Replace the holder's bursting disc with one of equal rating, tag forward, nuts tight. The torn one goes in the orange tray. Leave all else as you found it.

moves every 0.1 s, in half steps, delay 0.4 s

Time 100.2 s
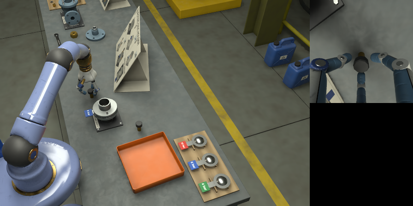C546 R413792550500600500426500567047t500468647i527515647m473516647e412687481

R521448470500604500500
R526448460500604500500
R530450453500604500500
R536452448500606500500
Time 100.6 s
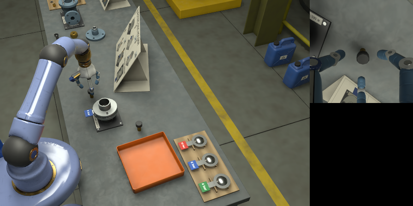C546 R414784549500600500473500596073t500455646i538522647m461522647e408682479

R538458443500606500500
R536462442500604500500
R538470441497604500500e479466471
R539478439497604500500
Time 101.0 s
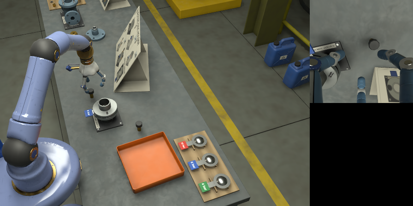C546 R420773540500600501549500587074t500455646i539522647m461523646e405671472

R538488441499604499500
R536496442500602500500
R533504448500594500500
R527510456497584500500
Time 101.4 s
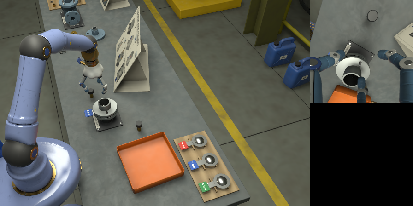C546 R429765526500600501598500518074t500455646i539522647m461523646e400660463

R517510468497562500500
R512506481499538499500
R507502490500518500500
hold
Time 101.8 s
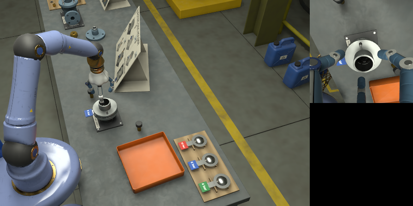C546 R436766516500600501590501457074t500455646i539522647m461523646e399657459

hold
hold
R500506500
R497512500
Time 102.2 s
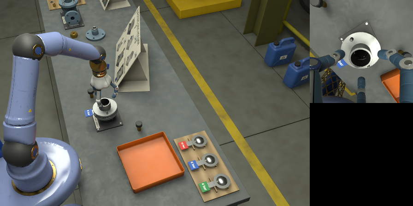C546 R438767513499600500576501435074t500455646i539522647m461523646e398657459

R497522500
R497528500
R500530500
R499528499
R500518500
